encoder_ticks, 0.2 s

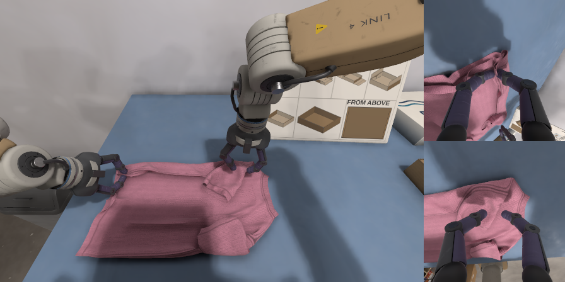R joints 127 -2 -123 91 -55 32 -76, 406 -76 855, 1 0 -100, -19 -98 0, 26, tips 0 -22 146, 0 21 147. L joints 111 55 -113 139 -58 -30 -16, 402 244 824, 53 -21 -82, 84 -1 54, 0, tips 0 10 145, 0 -6 144. Torso joints 373. Base. Head 0 45. Camera 117 2 1244, 70 0 -71, 0 -100 0
3493,2027,645,3081,1424,2414,1187,26,0,-22,146,0,21,147,3311,2669,765,3633,1383,1708,1861,0,0,10,145,0,-6,144,373,0,0,2048,2050,2560

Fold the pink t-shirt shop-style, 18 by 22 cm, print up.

3493,2023,641,3075,1425,2421,1173,26,0,-21,146,0,21,147,3311,2669,765,3633,1383,1707,1861,0,0,-3,139,0,9,137,373,0,0,2048,2050,2560
